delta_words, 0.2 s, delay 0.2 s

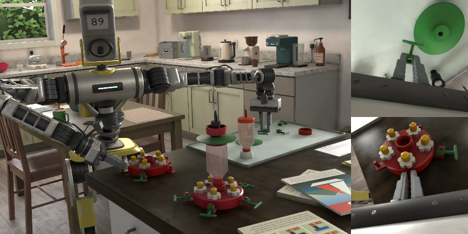R -195 454 1337, 81 56 14, 17 0 -99, 7. L 331 440 1652, 0 100 0, -89 0 46, 15. Base. Camera 486, -1 22 98, 100 5 0

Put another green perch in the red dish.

R right 0 tipaway 0 close 7 L left 92 up 13 near 44 cw 24 close 8
